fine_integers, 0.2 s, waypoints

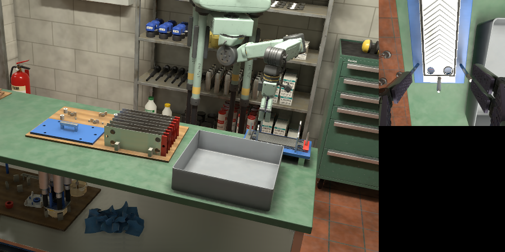R 779 40 168, 0 0 -100, 92 -39 0, 93. Base. Camera 2414 -536 870, -90 14 -42, 13 99 7
77924,4030,16782,26221,17277,15,9332,0,0,0

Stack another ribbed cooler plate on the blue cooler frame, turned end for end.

75654,-2704,16982,26146,17391,15,5339,-6,-21,1
